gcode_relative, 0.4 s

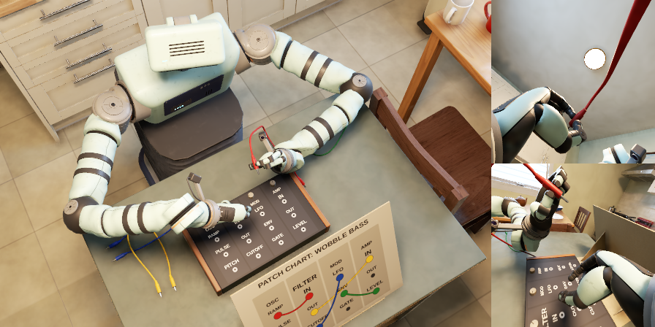R 533 -67 171, -37 33 -87, 68 74 0, 12, tips 12 22 105, 13 57 105, 5 36 62. L 509 -8 296, 6 -93 37, -44 -36 -82, 1, tips 16 -28 90, 16 -45 91, 5 -38 52. Base. Camera 988 -278 1414, -40 21 -89, 49 87 -2

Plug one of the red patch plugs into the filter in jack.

T1 G91 G1 X0.0 Y0.0 Z0.0 A0.0 B0.0 C0.0 S12.2
T2 G91 G1 X17.5 Y-11.8 Z-39.6 A0.3 B16.6 C-0.2 S0.0
